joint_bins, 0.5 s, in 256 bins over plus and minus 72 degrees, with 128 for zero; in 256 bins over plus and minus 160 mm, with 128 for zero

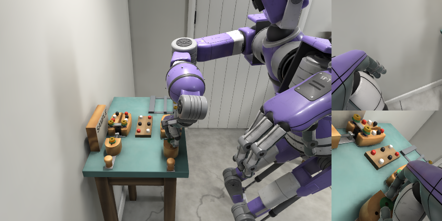R joints 115 -9 -102 88 -105 114 -16, 424 76 57, 0 0 -100, 38 -93 0, 10, tips 18 29 107, 18 63 108, 6 45 64, -11 42 58. L joints 130 119 -54 128 102 -93 21, 269 441 332, 0 0 -100, -98 -18 0, 96, tips 15 12 123, 21 -106 124, 4 -106 125, -13 -107 122. Torso joints 368. Base. Camera 438 709 573, 1 -85 -52, -100 -1 0

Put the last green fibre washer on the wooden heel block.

126 128 128 128 126 128 128 0 128 128 128 128 128 128 128 128 128 128 128 128 128 128 128 128 128 128 128 255 128 128 128 128 128 128 128 128 128 128 128 128 128 128 128 128
